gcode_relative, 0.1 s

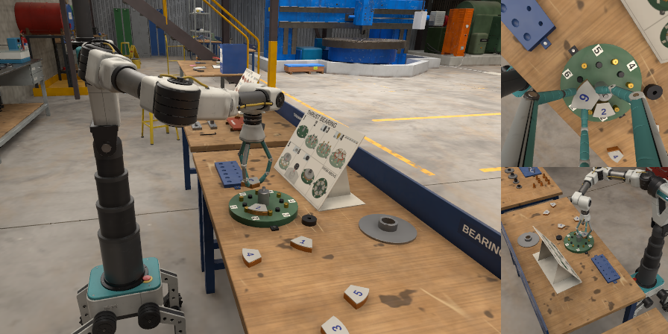R 473 -302 924, 0 0 -100, 34 -94 0, 44, tips 0 -25 199, 26 16 199, -25 15 199. Base. Camera 124 -1410 1434, 28 89 -37, 96 -29 1

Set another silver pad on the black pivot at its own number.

G91 G1 X0.5 Y1.0 Z-12.0 A0.0 B0.2 C1.2 S28.8
